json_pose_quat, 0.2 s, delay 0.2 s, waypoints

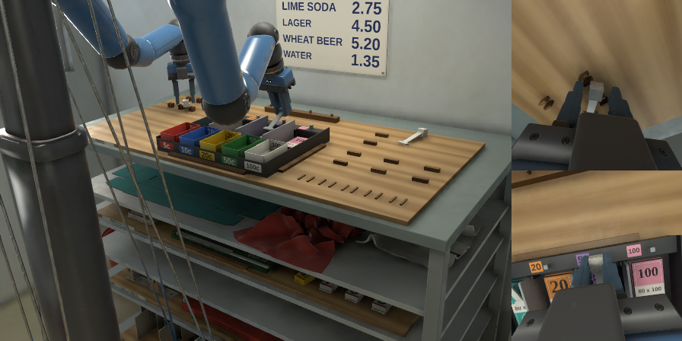R 573 -53 88, 34 0 -94, 0 -100 0, 19. L 614 372 53, 0 0 -100, -71 70 0, 40. Base. Camera -600 -883 514, 72 58 -39, 61 -79 -5
{"right": {"position": [0.573, -0.053, 0.088], "rotation": [0.001, 0.985, 0.000, 0.171], "gripper": 0.019}, "left": {"position": [0.614, 0.372, 0.053], "rotation": [0.003, -0.388, 0.922, 0.001], "gripper": 0.040}, "base": [0.000, 0.000, 0.000]}

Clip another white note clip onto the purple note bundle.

{"right": {"position": [0.574, -0.052, 0.078], "gripper": 0.000}, "left": {"position": [0.615, 0.372, 0.053], "rotation": [0.000, -0.386, 0.923, -0.003]}}
